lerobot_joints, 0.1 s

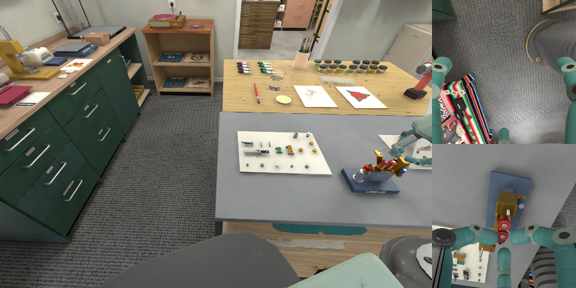R joints 62 102 -66 82 137 -104 -127, 275 -668 145, 8 14 -99, -77 64 3, 19, tips 0 -17 133, 15 8 132, -15 9 132. L joints 3 135 5 100 -79 109 -115, 336 442 398, 0 0 -100, 0 -100 0, 142, tips 0 82 147, 71 -41 147, -71 -41 147. Torso joints 408. Base. Head -18 45. Camera 100 -27 566, 67 -22 -71, -31 -95 0
{"right_j1.pos": 62.4, "right_j2.pos": 102.1, "right_j3.pos": -65.9, "right_j4.pos": 81.7, "right_j5.pos": 137.5, "right_j6.pos": -103.9, "right_j7.pos": -127.1, "right_grip.pos": 13, "right_thumb_x.pos": 0.0, "right_thumb_y.pos": -17.2, "right_thumb_z.pos": 132.6, "right_index_x.pos": 15.1, "right_index_y.pos": 8.3, "right_index_z.pos": 132.4, "right_middle_x.pos": -15.1, "right_middle_y.pos": 8.9, "right_middle_z.pos": 132.4, "left_j1.pos": 3.1, "left_j2.pos": 135.0, "left_j3.pos": 5.1, "left_j4.pos": 99.6, "left_j5.pos": -79.4, "left_j6.pos": 109.2, "left_j7.pos": -114.7, "left_grip.pos": 100, "left_thumb_x.pos": 0.0, "left_thumb_y.pos": 82.0, "left_thumb_z.pos": 146.6, "left_index_x.pos": 71.1, "left_index_y.pos": -41.0, "left_index_z.pos": 146.5, "left_middle_x.pos": -71.1, "left_middle_y.pos": -41.1, "left_middle_z.pos": 146.5, "t1.pos": 408.4, "forward.pos": 0.0, "left.pos": 0.0, "turn_left.pos": 0.0, "pan.pos": -18.1, "tilt.pos": 45.0}

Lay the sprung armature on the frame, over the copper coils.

{"right_j1.pos": 62.4, "right_j2.pos": 102.1, "right_j3.pos": -65.0, "right_j4.pos": 81.7, "right_j5.pos": 137.9, "right_j6.pos": -105.1, "right_j7.pos": -126.3, "right_grip.pos": 13, "right_thumb_x.pos": 0.0, "right_thumb_y.pos": -17.3, "right_thumb_z.pos": 132.6, "right_index_x.pos": 15.5, "right_index_y.pos": 8.6, "right_index_z.pos": 132.4, "right_middle_x.pos": -14.9, "right_middle_y.pos": 8.7, "right_middle_z.pos": 132.3, "left_j1.pos": 3.1, "left_j2.pos": 135.0, "left_j3.pos": 5.0, "left_j4.pos": 99.6, "left_j5.pos": -79.4, "left_j6.pos": 109.1, "left_j7.pos": -114.7, "left_grip.pos": 100, "left_thumb_x.pos": 0.0, "left_thumb_y.pos": 82.0, "left_thumb_z.pos": 146.6, "left_index_x.pos": 71.1, "left_index_y.pos": -41.0, "left_index_z.pos": 146.5, "left_middle_x.pos": -71.1, "left_middle_y.pos": -41.1, "left_middle_z.pos": 146.5, "t1.pos": 408.3, "forward.pos": 0.1, "left.pos": 0.1, "turn_left.pos": 0.0, "pan.pos": -18.0, "tilt.pos": 45.0}
